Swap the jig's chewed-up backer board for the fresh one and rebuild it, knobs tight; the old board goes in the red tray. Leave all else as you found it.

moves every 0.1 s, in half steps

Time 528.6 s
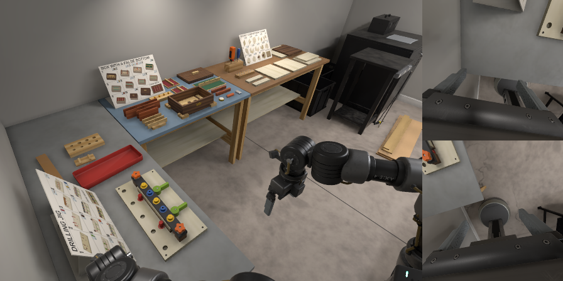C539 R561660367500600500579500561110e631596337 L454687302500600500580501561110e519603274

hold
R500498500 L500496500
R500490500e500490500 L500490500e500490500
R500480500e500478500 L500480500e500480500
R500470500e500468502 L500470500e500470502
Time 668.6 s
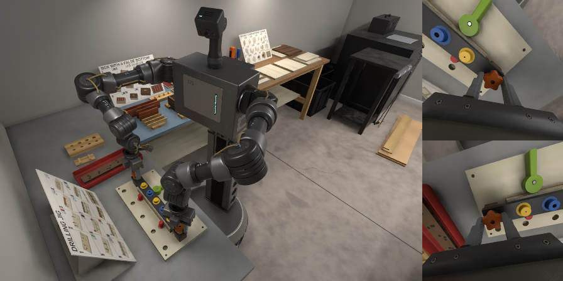C539 R419719445500600500557500418039e376624479 L478720378500600500591500458039e527615368

R500500502500594500500 L500500498498608502500
R500500502500594500500 L500500498498608502500
R500500502500596500500e502496498 L500500500500608500500e504502498
R500500500500596500500e504486494 L500500500500608500500e506512496
R500500500500594500500 L500500500500608500500
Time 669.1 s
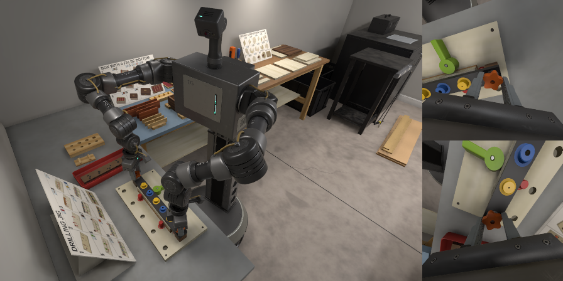C539 R419719445500600500472500404039e376624479 L478720378500600500513500401039e527614368

R500500500500596500500 L500500500500608500500e500498500
R500500500500596500500 L500500500500606500500
R500500500500596500500e500500500 L500500500500608500500e504502498
R500500500500596500500e504482494 L500500500500608500500e504504498
R500500500500596500500 L500500500500608500500
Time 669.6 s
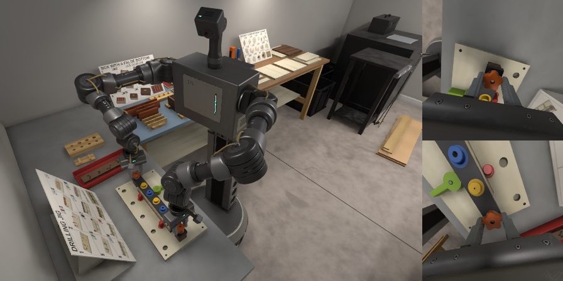C539 R419719445500600500411500454039e376624479 L478720378500600500429500429039e527614368

R500500500500594500500 L500500500500608500500
R500500500500588500500e500506500 L500500500500600500500e487478507
R500500500500554502500 L500500500500562500500
R500500500500520502500
hold
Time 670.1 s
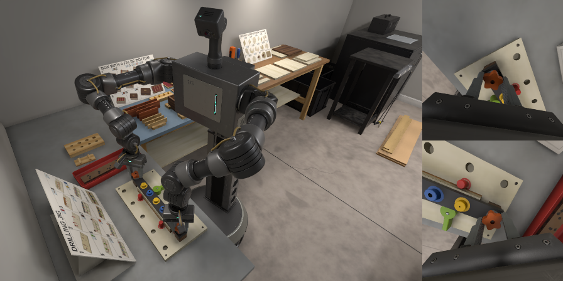C539 R419720445500600500402500522039e376625479 L478720378500600500400500500039e525611369

hold
R500500500500500500511 L500500500500500500511
hold
hold
hold
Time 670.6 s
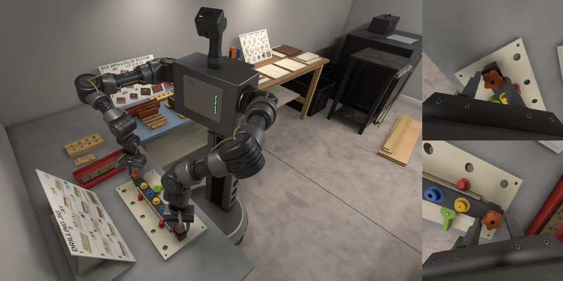C539 R419720445500600500402500522050e376625479 L478720377500600500400500500050e525611369

R500498500500492500500 L500500500500492502500
R500498500500454500500 L500500502500454502500
R502500500500412500500 L502498502500412500500
R502500500500392500500 L502500500500392498500
R500500502500390500500e502482496 L500500498500390500500
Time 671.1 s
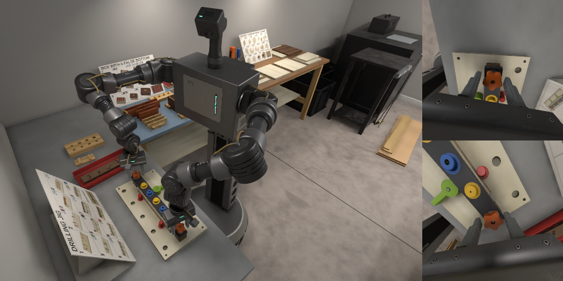C539 R419719445500600500409500458050e376624479 L478720378500600500421500439050e527614368

R498500502500388500500 L500500500500390500500
R500500500500388500500 L500500500500390500500
R500500500500390500500 L500500500500390500500e508516497
R500500500500390500500e509484493 L500500500500390500500
R500500500500388500500 L500500500500388500500
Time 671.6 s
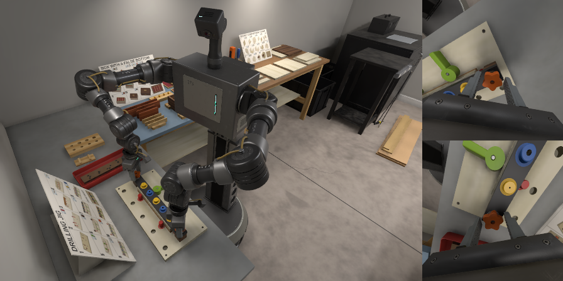C539 R419720445500600500492500400050e378620477 L478720378500600500513500401050e530619367

R500498500500390500500 L500500500500388500500
R500498500500390500500e509486493 L500500500500390500500
R500500500500390500500 L500500500500390500500
R500500500500390500500 L500500502500388500500e504514498
R500500500500390500500 L500500502500390500500
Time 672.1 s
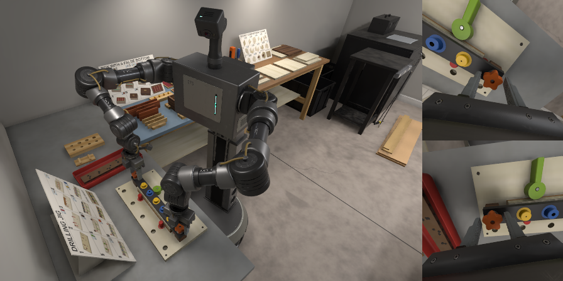C539 R419720445500600500581500442050e379616476 L478720377500600500592500462050e532624366

R500498500500388500500e506480494 L500500502500388500500
R500500502500388500500 L500500500500388500500e502504500
R500500502500388500500 L500500498500390500500e496492500
R500500500500388500500 L500500500500390500500
R500498500500390500500e498504502 L500498502500390500500e500502500
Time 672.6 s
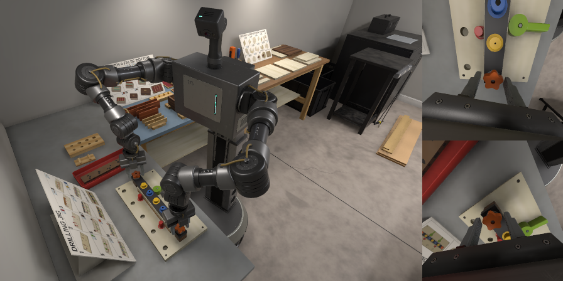C539 R419719445499600500591501542050e381612474 L478720378500600500580500561050e532626366

R500500500500390500500 L502500500500388500500e500500500
R500500500500388500500 L500500500500388500500
R500500500500388500500 L500500500500388500500e498500500
R502500500502390500500e496510504 L500500500502390500500e496492502
R500498500502396500500 L500498500500396502500
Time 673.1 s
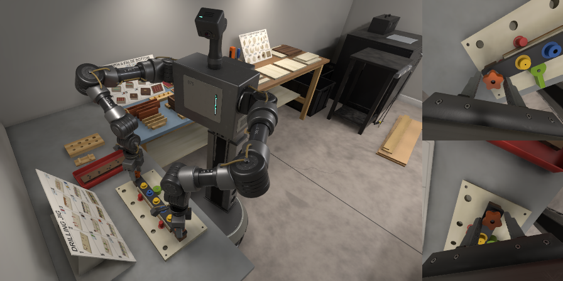C539 R419719445499600500519500598050e381612475 L478720377500600500498500600050e532626366

R498500502500436500500 L500500502500434500500
R500500500500478500500
L500500500
R500500500500500500500
hold
